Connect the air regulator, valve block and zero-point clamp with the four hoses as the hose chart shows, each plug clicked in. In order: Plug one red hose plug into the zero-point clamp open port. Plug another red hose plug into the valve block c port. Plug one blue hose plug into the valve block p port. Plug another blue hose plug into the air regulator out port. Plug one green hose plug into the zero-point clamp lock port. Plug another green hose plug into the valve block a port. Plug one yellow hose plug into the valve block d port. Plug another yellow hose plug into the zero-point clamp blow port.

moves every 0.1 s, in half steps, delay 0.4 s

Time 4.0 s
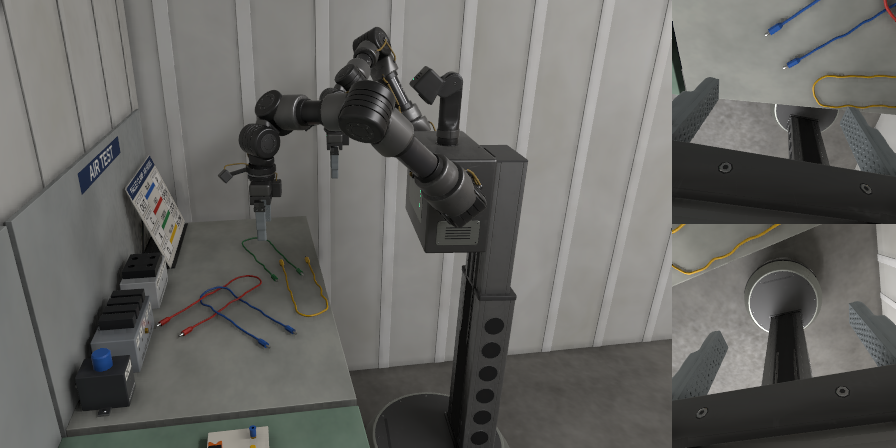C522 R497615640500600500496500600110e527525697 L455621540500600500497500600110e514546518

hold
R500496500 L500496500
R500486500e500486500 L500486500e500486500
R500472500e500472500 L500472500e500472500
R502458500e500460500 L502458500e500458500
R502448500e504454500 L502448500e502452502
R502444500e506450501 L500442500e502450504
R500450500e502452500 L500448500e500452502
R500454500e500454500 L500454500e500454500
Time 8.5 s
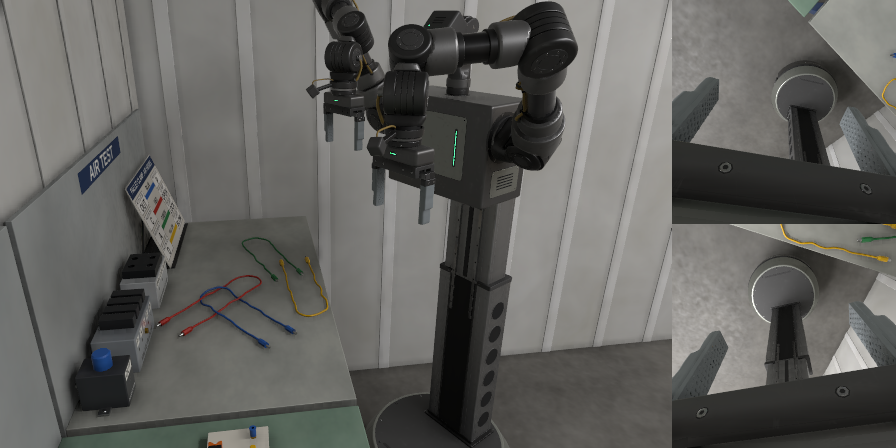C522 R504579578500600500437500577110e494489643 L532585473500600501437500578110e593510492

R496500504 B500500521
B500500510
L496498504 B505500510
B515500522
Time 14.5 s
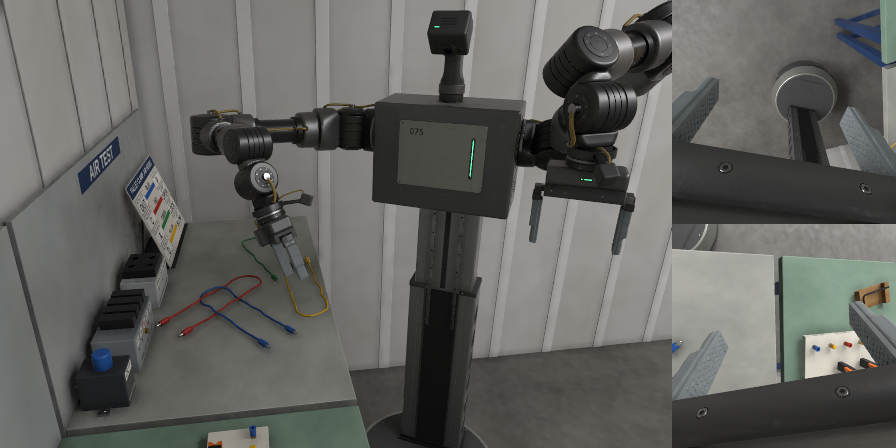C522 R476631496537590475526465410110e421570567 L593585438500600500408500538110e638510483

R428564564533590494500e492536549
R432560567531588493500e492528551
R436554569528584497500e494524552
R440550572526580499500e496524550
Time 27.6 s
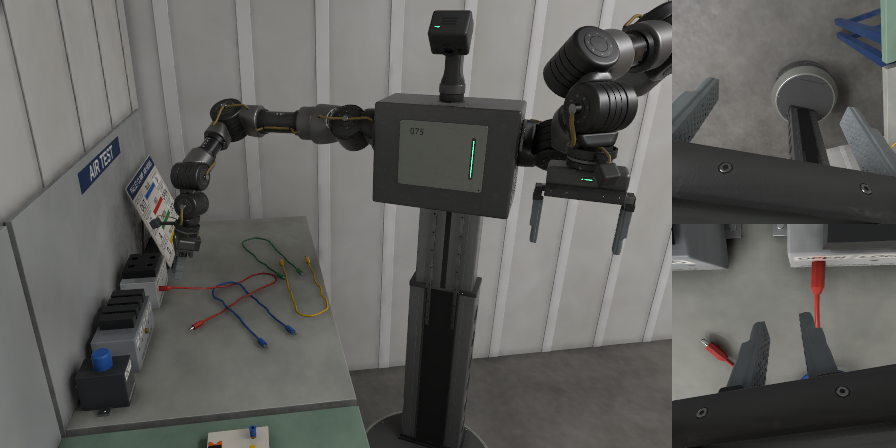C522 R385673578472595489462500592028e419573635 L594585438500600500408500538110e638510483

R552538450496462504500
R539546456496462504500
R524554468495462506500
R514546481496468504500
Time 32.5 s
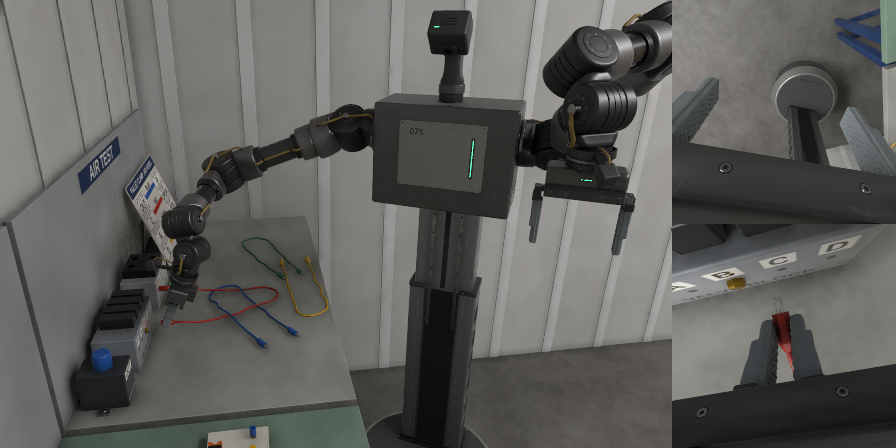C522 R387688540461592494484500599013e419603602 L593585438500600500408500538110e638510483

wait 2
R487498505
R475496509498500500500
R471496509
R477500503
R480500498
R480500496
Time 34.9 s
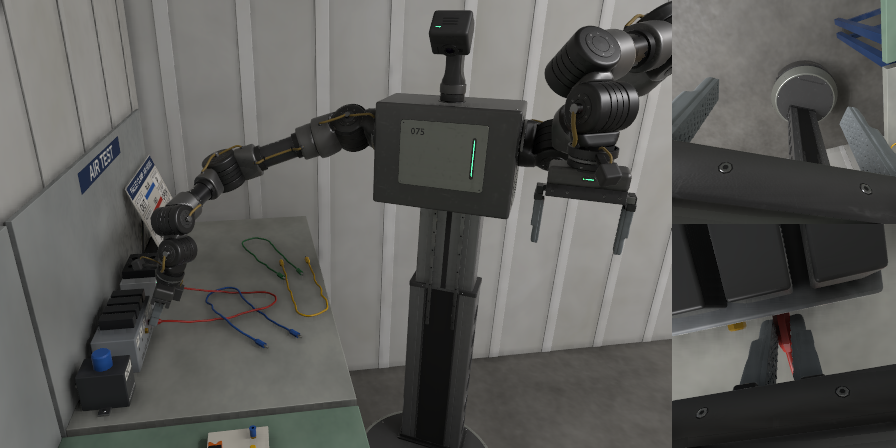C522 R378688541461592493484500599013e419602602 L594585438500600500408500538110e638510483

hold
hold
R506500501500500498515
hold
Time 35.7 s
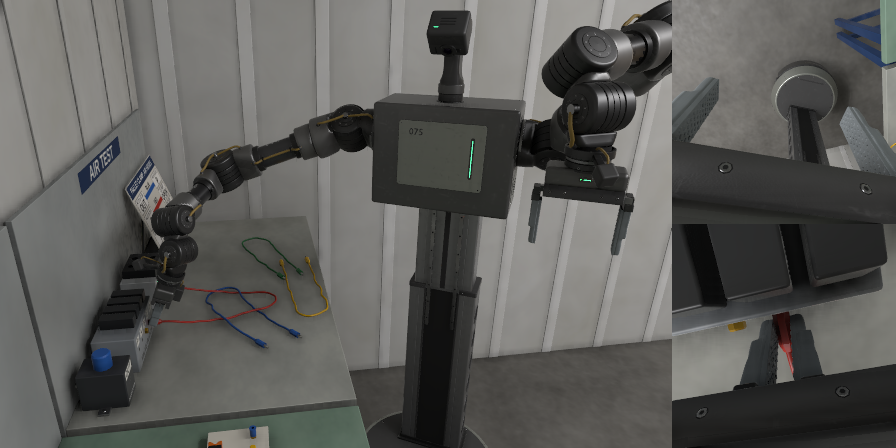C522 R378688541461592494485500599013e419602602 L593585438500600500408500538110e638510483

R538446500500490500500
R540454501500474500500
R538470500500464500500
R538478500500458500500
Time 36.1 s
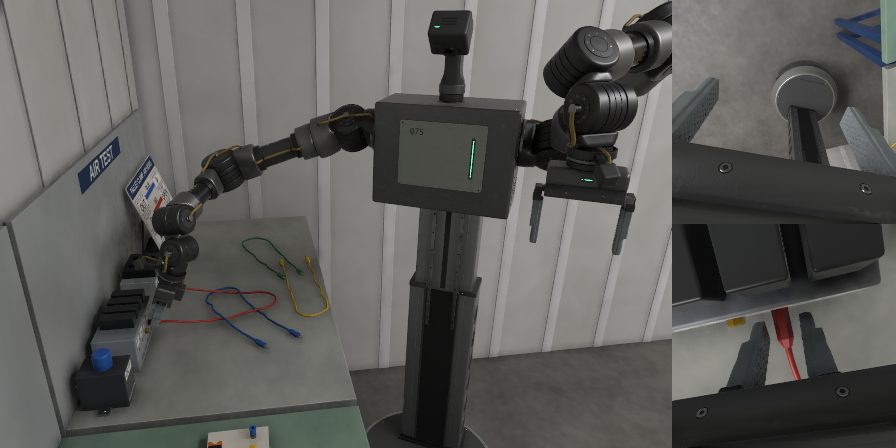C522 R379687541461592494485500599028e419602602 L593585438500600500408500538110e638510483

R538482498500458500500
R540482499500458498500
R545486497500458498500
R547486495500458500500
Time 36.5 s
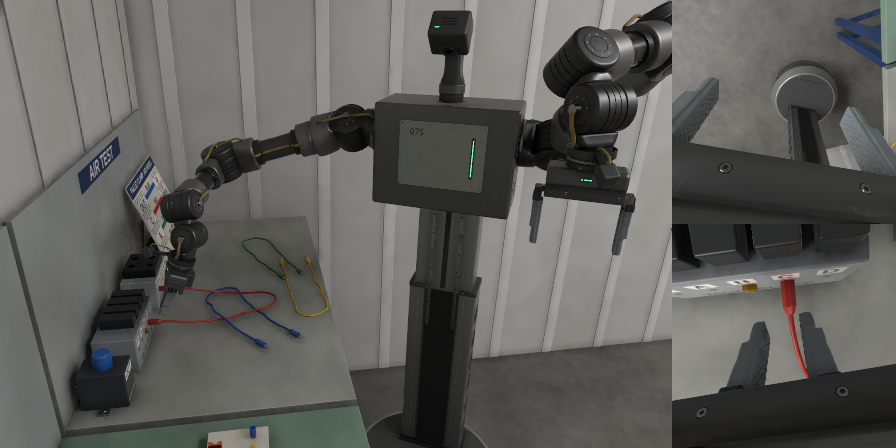C522 R387679541462592488470500595028e417597608 L594585438500600500408500538110e638510483

R549488495500458500500
R549492497500458498500
R549494497500460498500
R551496496500458500500
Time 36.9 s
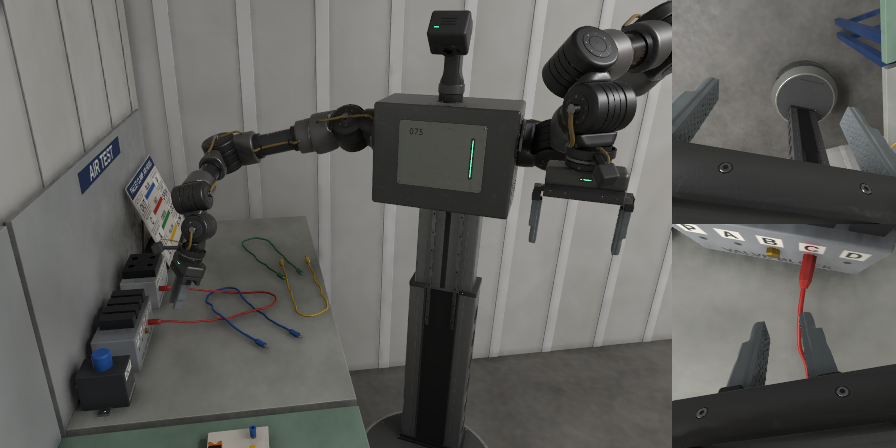C522 R395675541467592478444500583028e417592615 L593585438500600500408500538110e638510483

R551498496500458500500
R553500494500458500500
R553500494500460498500
R553502496500458498500
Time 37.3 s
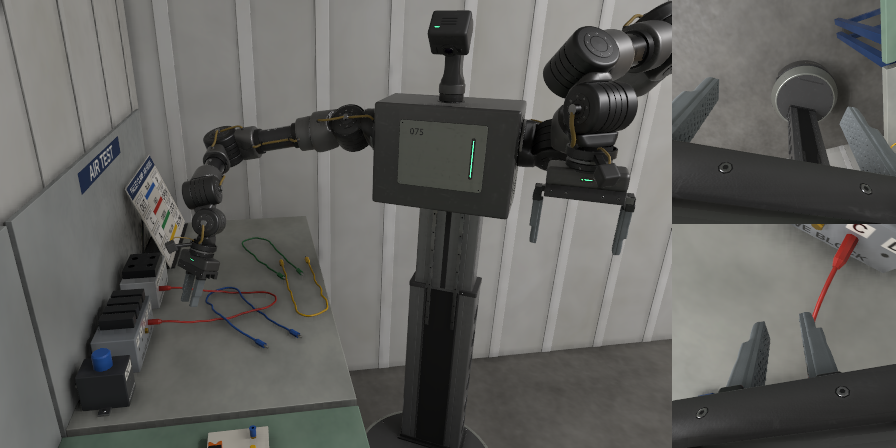C522 R404673540475592470423500564028e417589620 L593585438500600500408500538110e638510483

R549504495500458500500
R549506495500458500500
R549508493500460500500
R549508493500460498500
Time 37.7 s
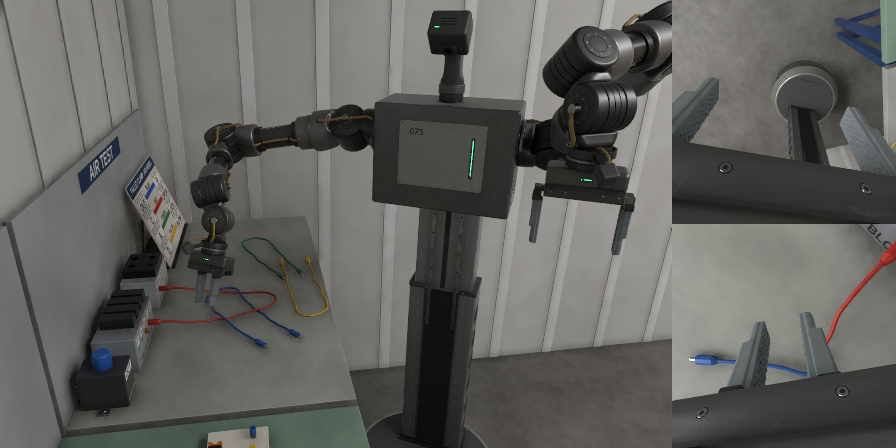C522 R415673539485592464408500539028e417588622 L593585438500600500408500538110e638510483

R547510493500458498500e499504492
R543512495500458500500e497500490
R543514495500458500500e499510490
R541514495500458500500e500514486
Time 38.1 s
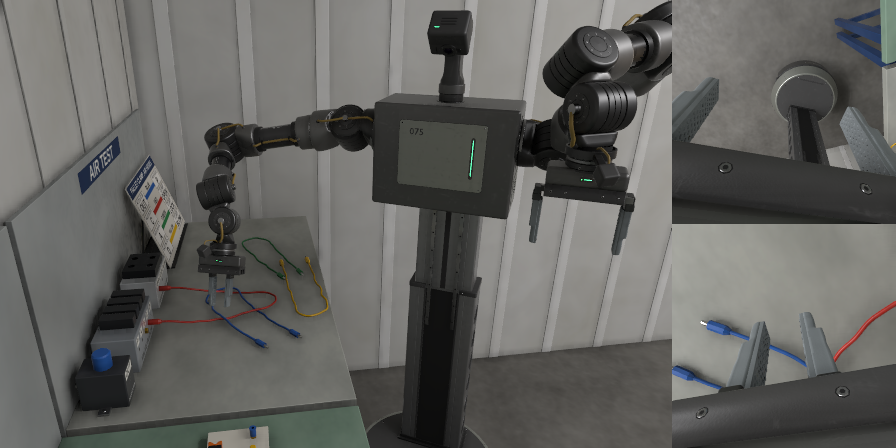C522 R425674538495592461401500511028e417588622 L593585438500600500408500538110e638510483

R537516496500458498500e500514484
R535516496500460500500e500516482
R533516496500460500500
R529518495500458500500
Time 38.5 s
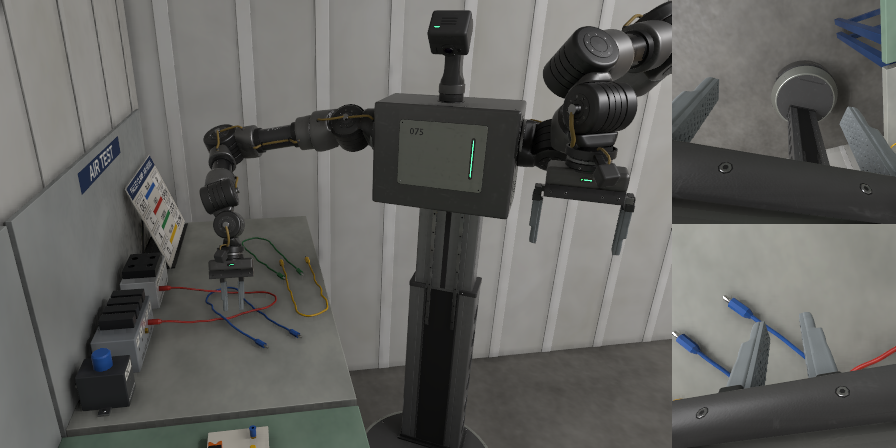C522 R434676537507592462402500482028e417589620 L593585438500600500408500538110e638510483

R523520495500458500500
R523522497500458500500
R516522498500460500500
R512522497500460500500
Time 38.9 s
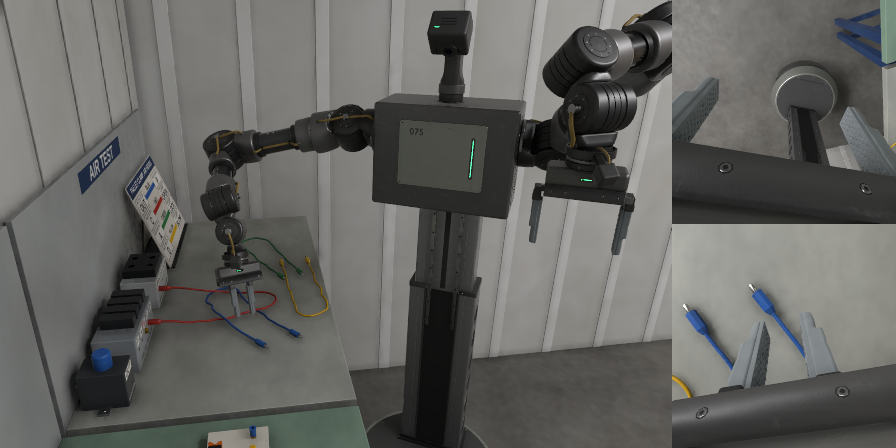C522 R441680536518592465411500455028e417593617 L593585438500600500408500538110e638510483

R508516497500468500500
R504508498500482500500
hold
hold
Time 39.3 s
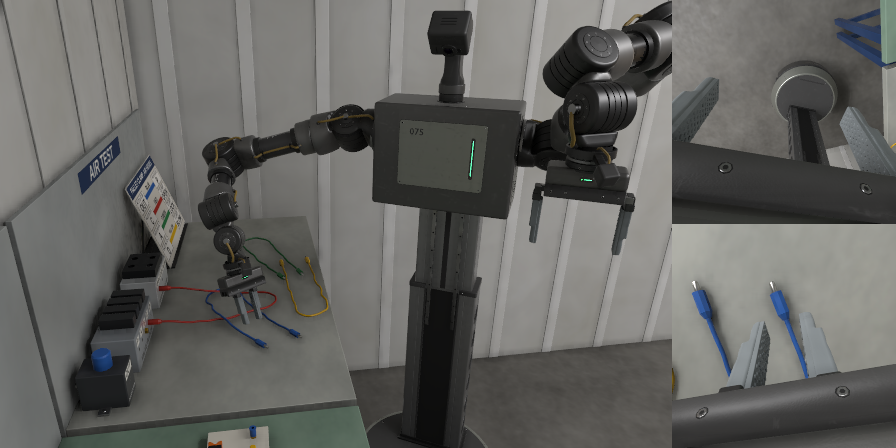C522 R445684536527592472427500431028e418597612 L593585438500600500408500538110e638510483

hold
R506526497502502500500
R513552489
R517560488
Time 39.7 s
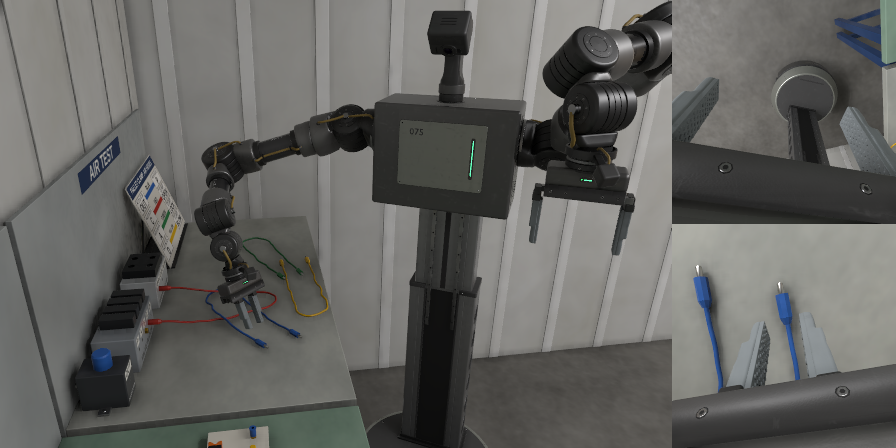C522 R446686535531592476439500421028e418599609 L593585437500600500408500538110e638510483

R514546487
R511532491
R507520495
R506510499
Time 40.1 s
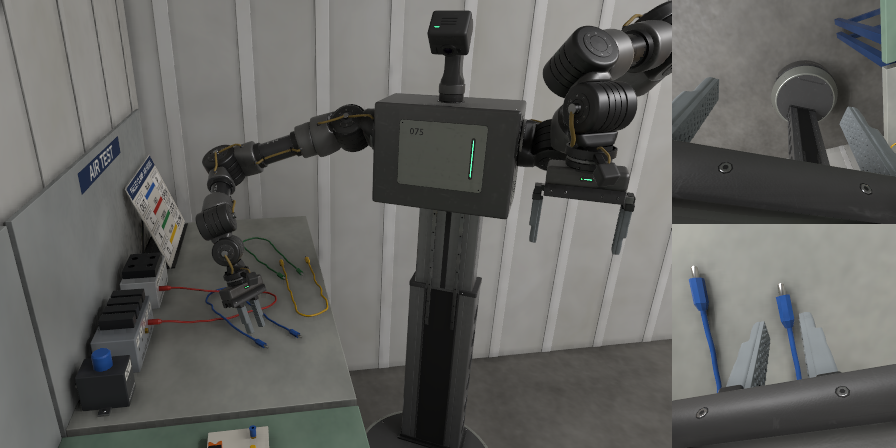C522 R448693534531592476438501422028e419604605 L593585438500600500408500538110e638510483

R502504500
hold
R500500500500500500472
hold
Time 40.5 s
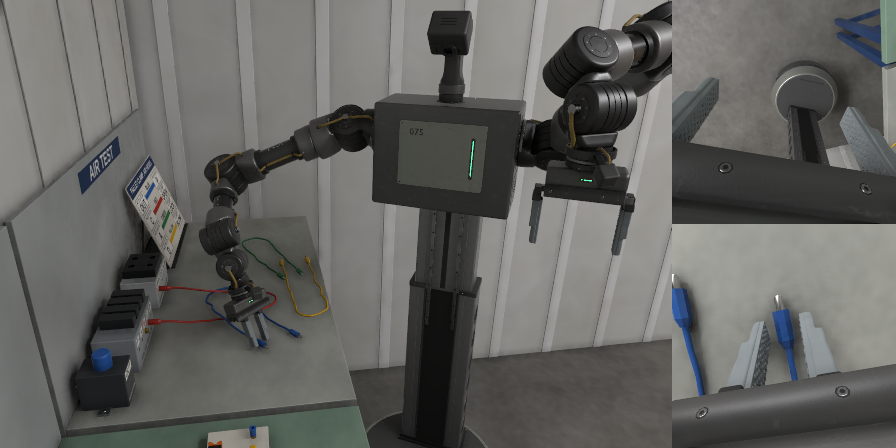C522 R450698532531592476438501422028e421607604 L593585438500600500408500538110e638510483

hold
hold
hold
hold
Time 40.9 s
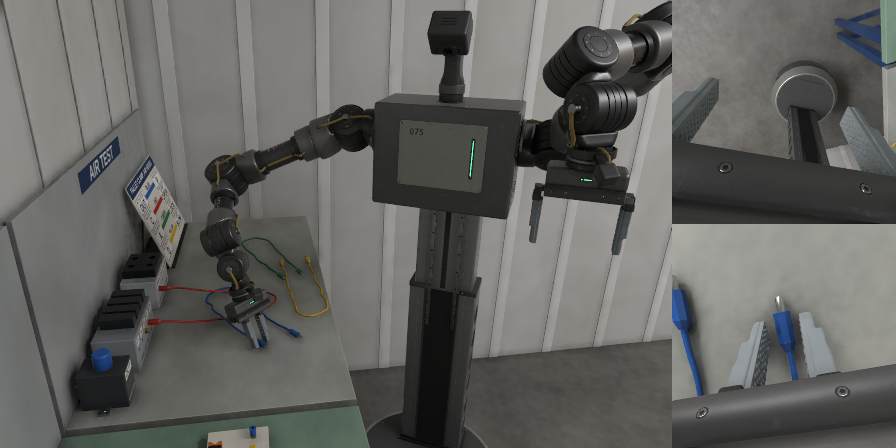C522 R450699532531592476438500422026e421607604 L593585438500600500408500538110e638510483

R496480500500508500500
R492460499500516500500
R486454496500526500500
R484462496500534500500
R481468494498540498500
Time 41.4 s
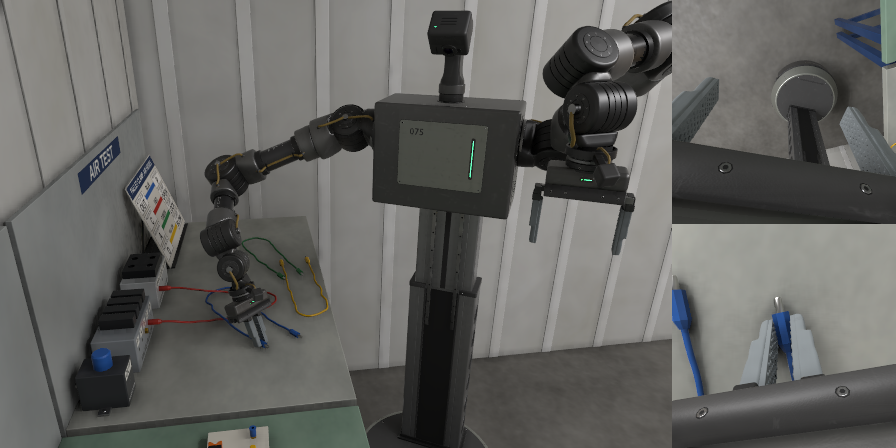C522 R450699532531592476438500422013e421607604 L593585438500600500408500538110e638510483

R479470492498540498500
R475474489498540500500
R471476489500540500500
R469478488500540500500
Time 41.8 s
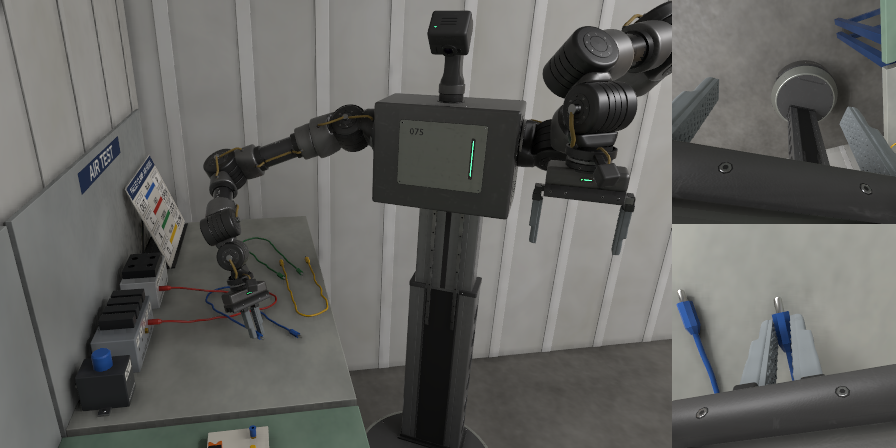C522 R448691532526592472426500433013e419603607 L593585438500600500408500538110e638510483

R467480486500540500500
R464484484498540500500
R462486484498540500500
R459488485500540502500
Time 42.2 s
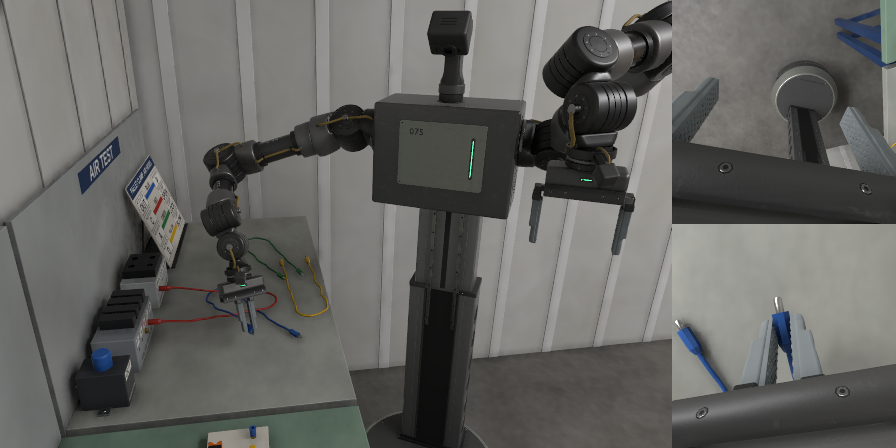C522 R443686530518592465410501456013e419600611 L593585438500600500408500538110e638510483

R458488483500542502500
R458492483500540500500
R458494483498540500500
R458496481498540502500e500502482
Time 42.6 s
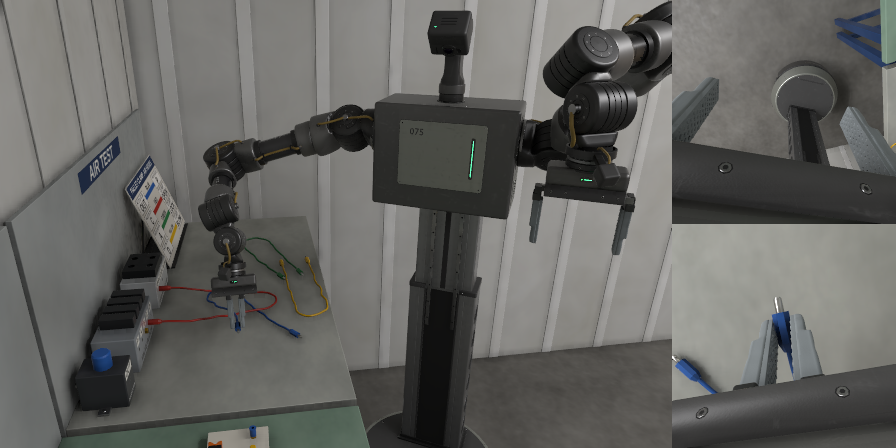C522 R436683527508592461402501482013e418599612 L593585438500600500408500538110e638510483

R456496481500542502500
R454498483500540500500
R456500483500540500500
R456502481500540502500
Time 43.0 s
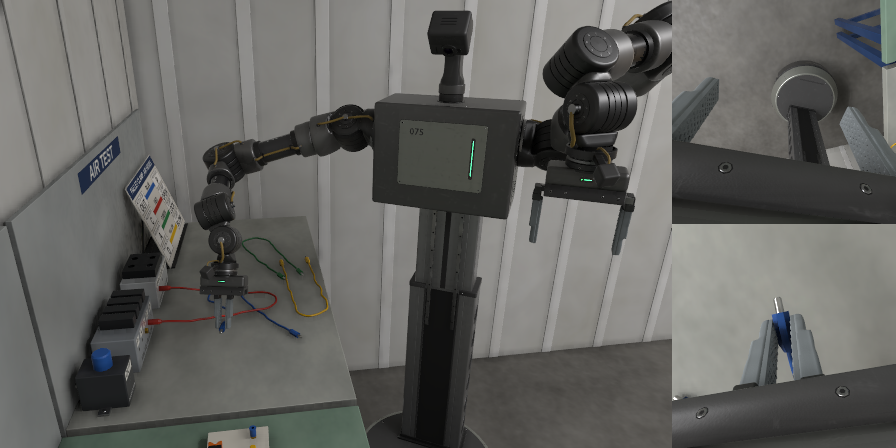C522 R427681524497591460401501510013e418600610 L593585438500600500408500538110e638510483

R456502483500540502500
R456504483498540502500
R455506485498540502500
R458506483500540500500
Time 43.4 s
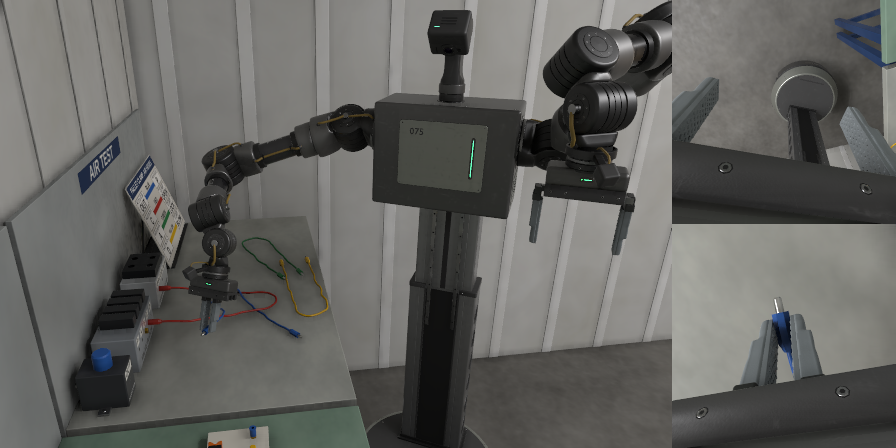C522 R418681520485591462407501538013e418601606 L593585438500600500408500538110e638510483

R457508485500542500500
R461510486500542502500
R461512486500540502500
R463510488500540502500
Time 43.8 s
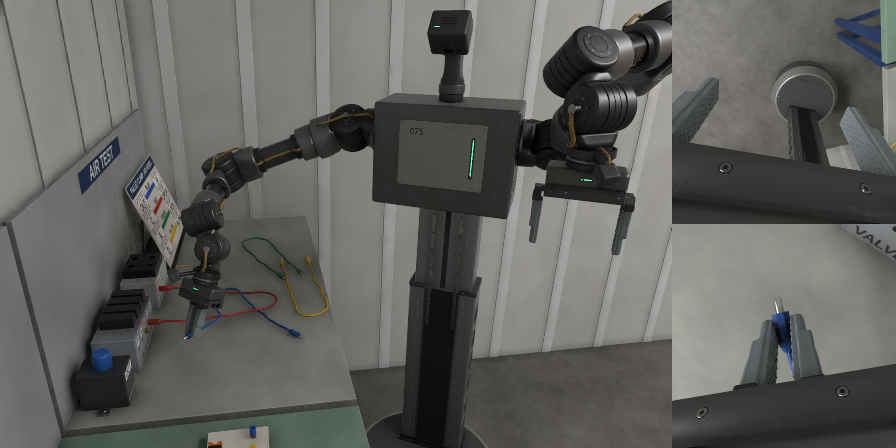C522 R409682516474591467421501562013e420604600 L593585438500600500408500538110e638510483

R467512490500540502500
R469512490500540502500
R471514491500540502500
R475514493500540500500e516508449
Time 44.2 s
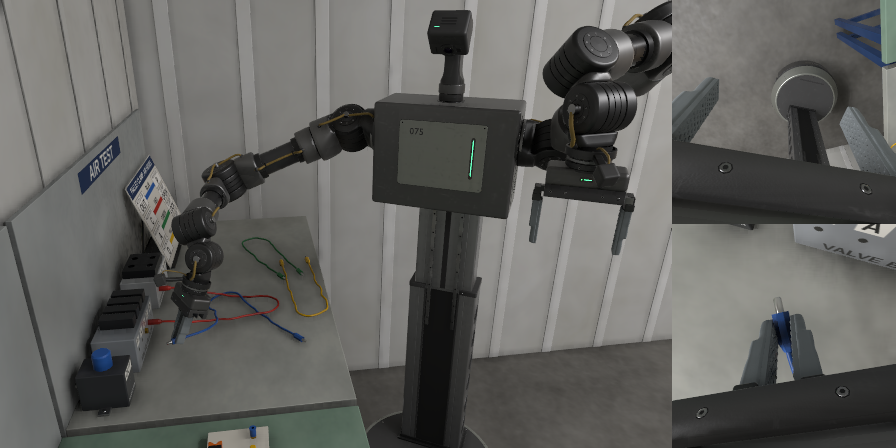C522 R401684513466591475442500581013e422607591 L593585438500600500408500538110e638510483

R480514496500538500500e516504451
R486508496500526502500
hold
hold
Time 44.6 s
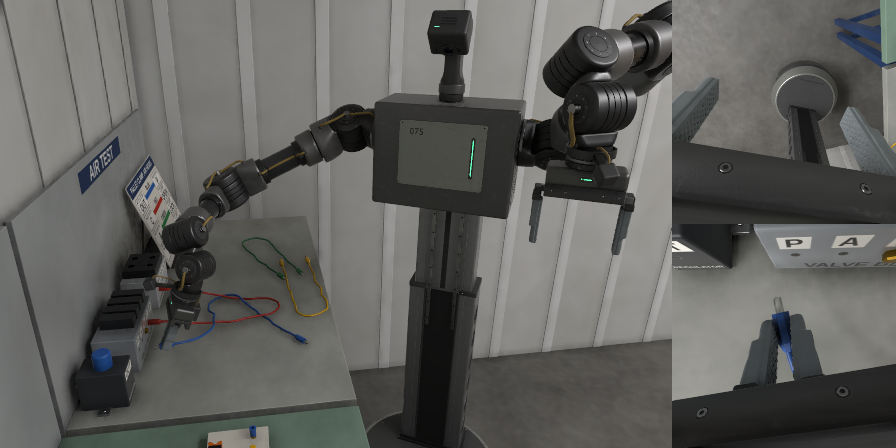C522 R394686511460590485467500594013e425610582 L593585438500600500408500538110e638510483

hold
hold
hold
hold
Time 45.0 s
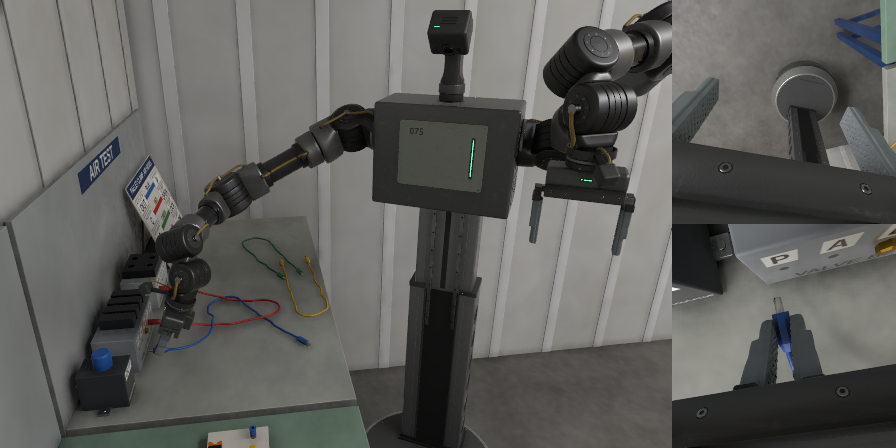C522 R391689510458590493485500599013e427611575 L593585437500600500408500538110e638510483

hold
hold
hold
hold
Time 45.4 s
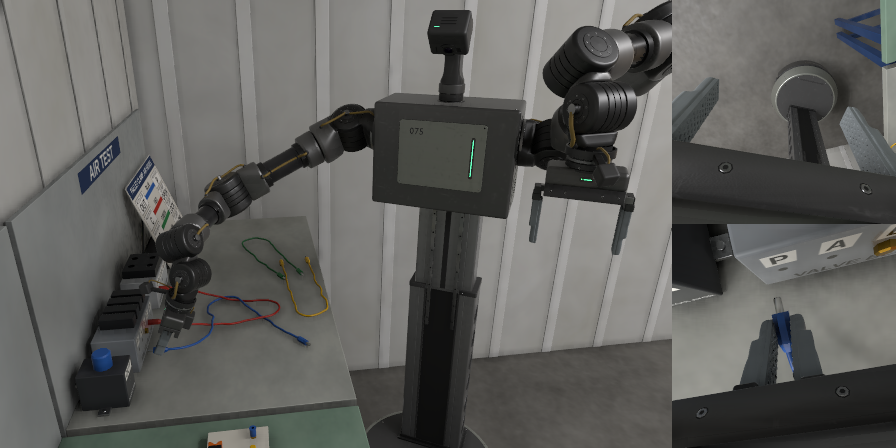C522 R391688510457590493484500599013e427611576 L593585438500600500408500538110e638510483

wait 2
R487500509
R472500513500500498500
R470500513
R478498501
R480500498500500502500
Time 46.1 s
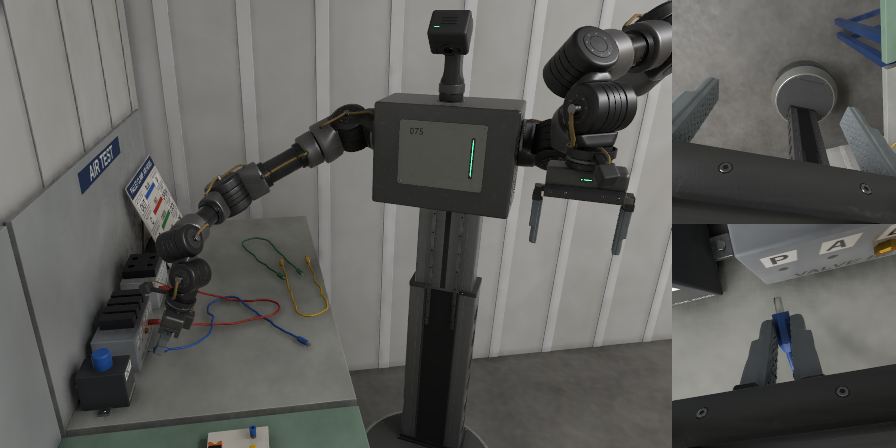C522 R391688510457590493484500599013e427611576 L593585438500600500408500538110e638510483

R480500496
hold
hold
R492500499
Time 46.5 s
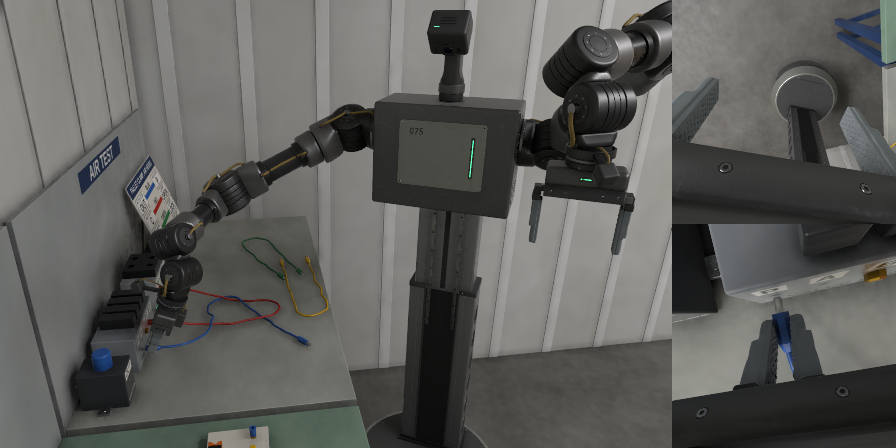C522 R386688512458591493484500599013e426610577 L593585438500600500408500538110e638510483

hold
hold
R488500499500500498500
R482498498500500496500
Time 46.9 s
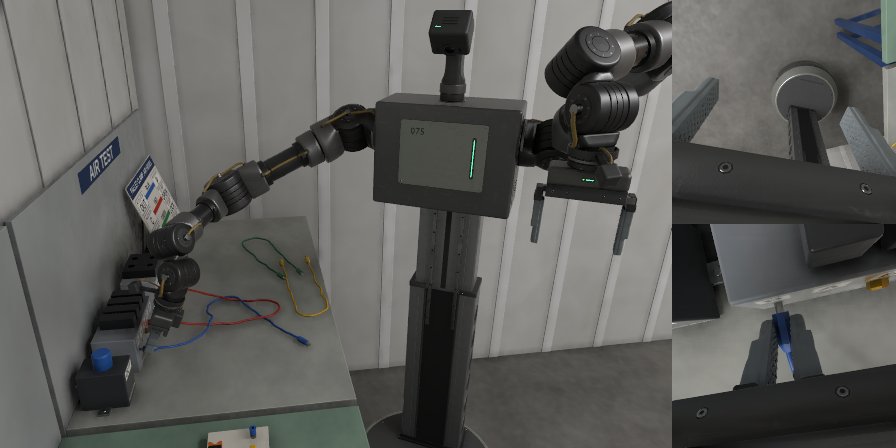C522 R385689512458591493484500599013e426610576 L594585438500600500408500538110e638510483

R474500497
R470500497
R470502497497502508500
R478502498497502512500
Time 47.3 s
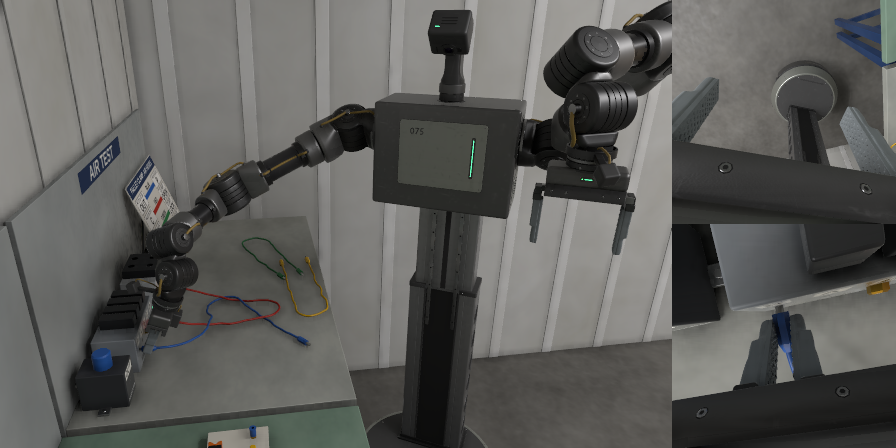C522 R384688512459591493484500599013e426609575 L594585438500600500408500538110e638510483

R478502498496502516500
R478504498496502516500
R480502498
R484502498
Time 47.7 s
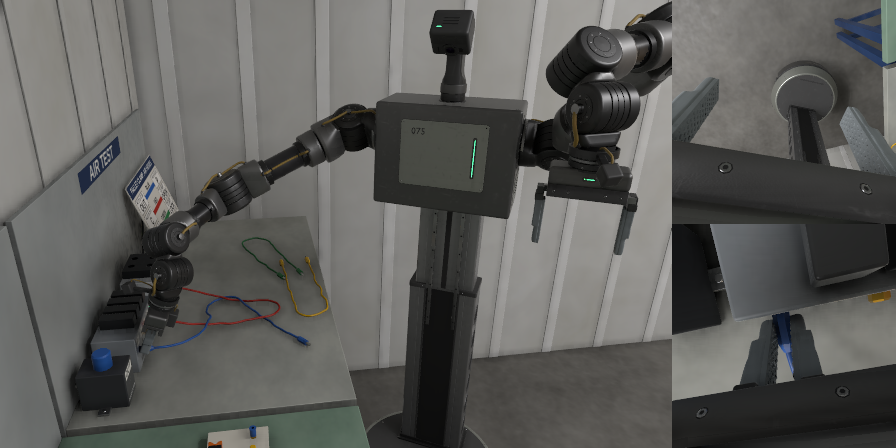C522 R382688511460591493484500599013e427609573 L594585438500600500408500538110e638510483

R494500499500500502500
R506500503500500496500
hold
hold
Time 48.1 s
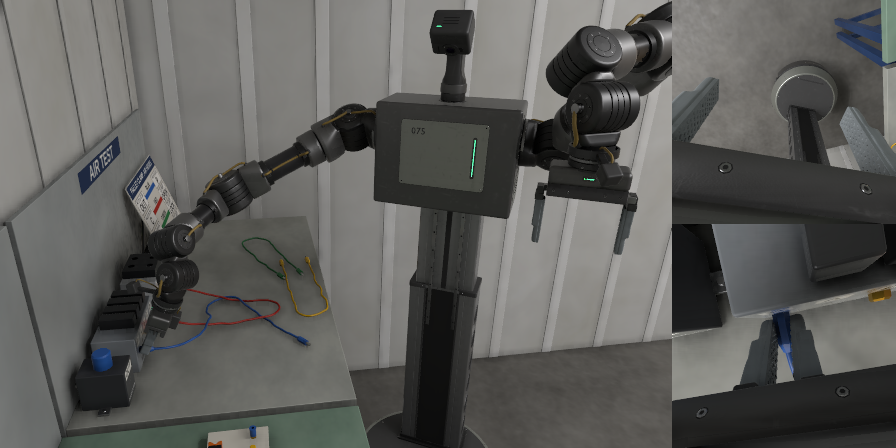C522 R382689511455589493484500599013e426610575 L594585438500600500408500538110e638510483

hold
hold
hold
hold
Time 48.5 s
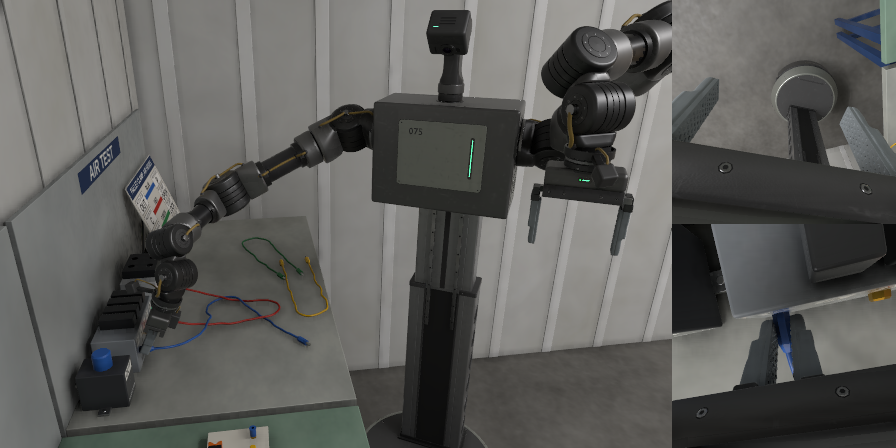C522 R382689511457590493484500599013e426610576 L593585437500600500408500538110e638510482

R504500500500500498515
hold
hold
hold
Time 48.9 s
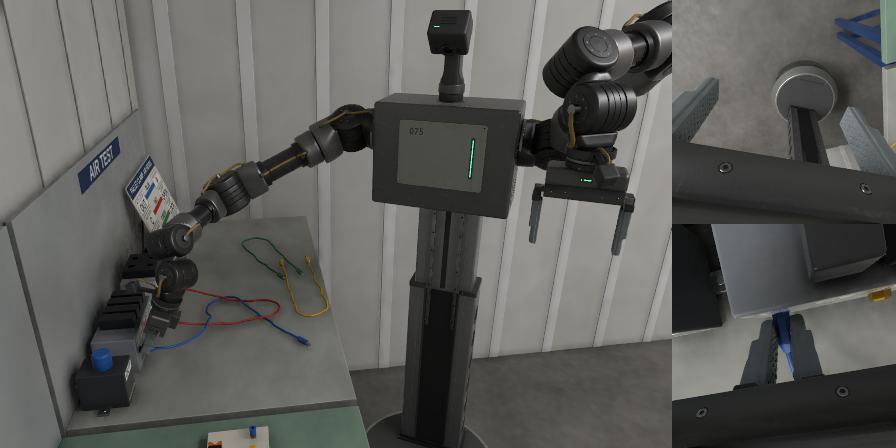C522 R382689511456590493484500599013e426610576 L593585437500600500408500538110e638510482

hold
hold
R512486503
R531462508
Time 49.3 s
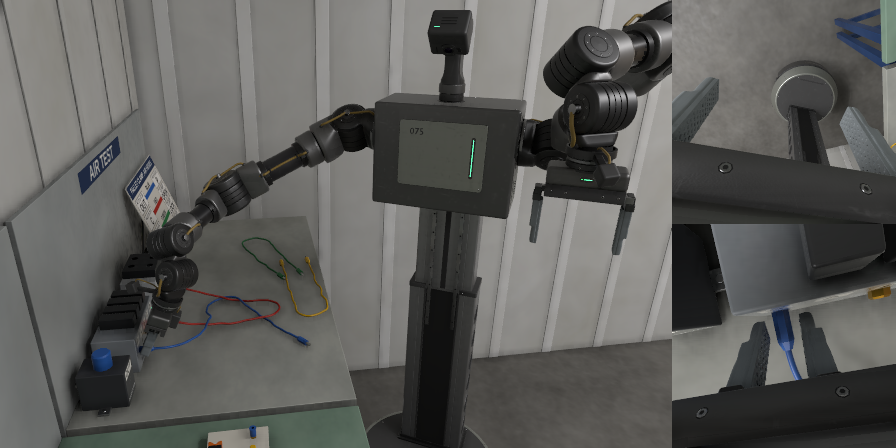C522 R383689512457590493484500599028e426610576 L593585438500600500408500538110e638510483

R545448513500492500500
R549456516500478500500
R548468518502468502500
R548476518500462502500
R550482518500460500500e482480556
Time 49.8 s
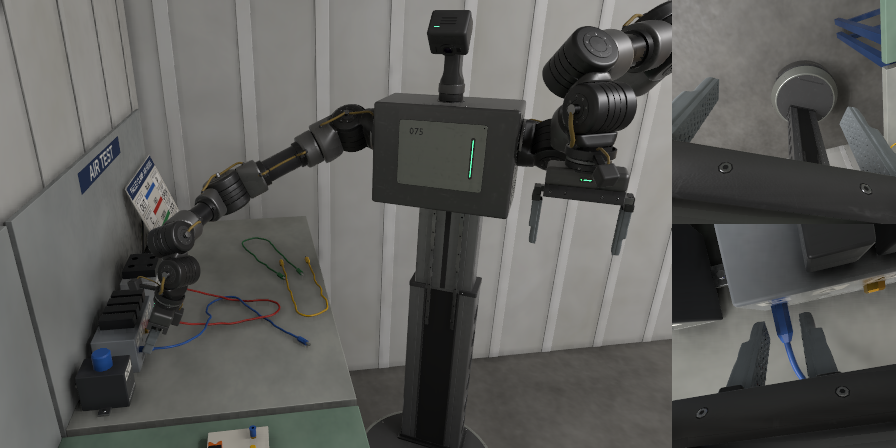C522 R386686512457590493484501599028e425609577 L593585437500600500408500538110e638510483

R552484518500458500500
R558486519500458500500
R562486521500458500500
R564488521500460500500
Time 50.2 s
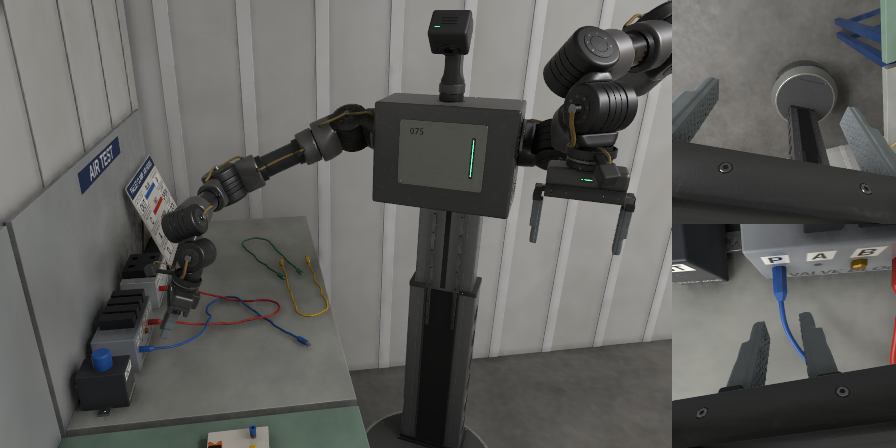C522 R395678515458589485466500594028e422607587 L593585438500600500408500538110e638510483

R566492522498460500500
R568494522498460500500
R568496524498458500500
R568498524500458500500
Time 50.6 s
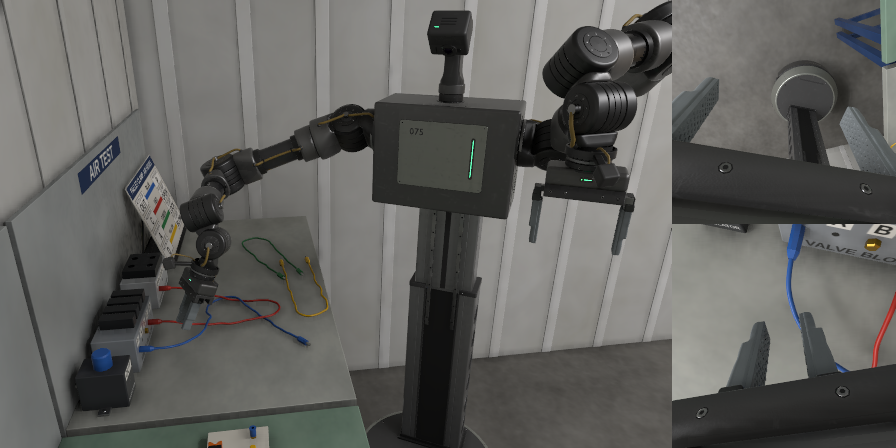C522 R406675519464589473441500580028e419603597 L593585438500600500408500538110e638510483

R570500524500460500500
R570500522498460500500
R570502524498460500500
R568504524498458500500
